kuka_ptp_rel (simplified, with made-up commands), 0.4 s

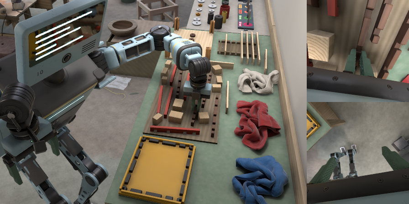R joints 22 137 43 106 139 -94 42, 414 -278 272, 0 0 -100, 0 -100 0, 110. L joints 145 73 -105 104 96 -91 142, 491 432 34, 1 0 -100, 93 38 1, 11. Torso joints 260. Base. Camera 999 -546 930, -47 62 -62, 80 60 -1

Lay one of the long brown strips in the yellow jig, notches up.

L: PTP_REL {A1 0.52, A2 -0.04, A3 0.67, A4 -0.14, A5 0.42, A6 -1.10, A7 -0.02}
L: GRIP(0.2)
